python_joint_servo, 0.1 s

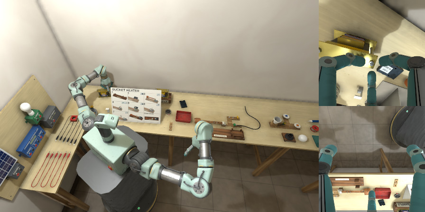R joints 154 76 -124 112 -124 145 68, 330 -437 256, 0 0 -100, 0 100 0, 142, tips 0 -82 147, 71 41 147, -71 41 147. L joints 111 72 -113 75 -117 107 -34, 455 578 83, 0 0 -100, 100 -3 0, 29, tips 0 23 133, 19 -11 133, -19 -11 133. Torso joints 263. Base. Camera -201 -574 1300, 50 40 -77, 61 -79 -2
right.servo_j([2.683, 1.328, -2.157, 1.953, -2.159, 2.531, 1.192])
right.gripper.move(0.142)
right.move_thumb(0.000, -0.082, 0.147)
right.move_index(0.071, 0.041, 0.147)
right.move_middle(-0.071, 0.041, 0.147)
left.servo_j([1.932, 1.262, -1.973, 1.314, -2.044, 1.864, -0.597])
left.gripper.move(0.029)
left.move_thumb(0.000, 0.023, 0.133)
left.move_index(0.019, -0.011, 0.133)
left.move_middle(-0.019, -0.011, 0.133)
torso.move(0.263)
base.move(0.000, 0.000, 0.000)

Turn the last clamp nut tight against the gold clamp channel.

left.servo_j([2.031, 1.265, -1.989, 1.314, -2.099, 1.984, -0.662])
left.gripper.move(0.059)
left.move_thumb(0.000, 0.037, 0.139)
left.move_index(0.033, -0.019, 0.140)
left.move_middle(-0.033, -0.019, 0.140)
